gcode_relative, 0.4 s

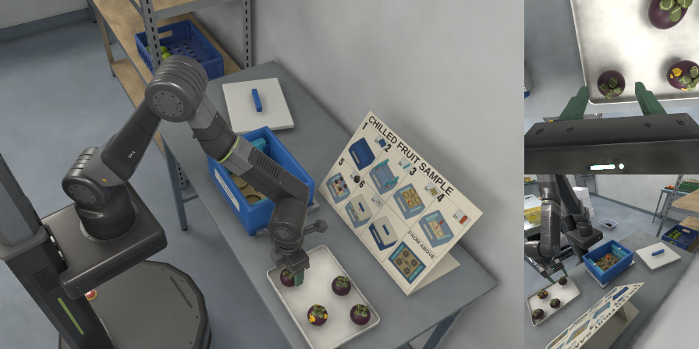R 363 -446 71, 9 -1 -100, -13 -99 0, 70. Base. Camera -70 -905 1130, 40 54 -74, 80 -60 0

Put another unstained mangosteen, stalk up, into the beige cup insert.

G91 G1 X-0.5 Y-0.5 Z-29.1
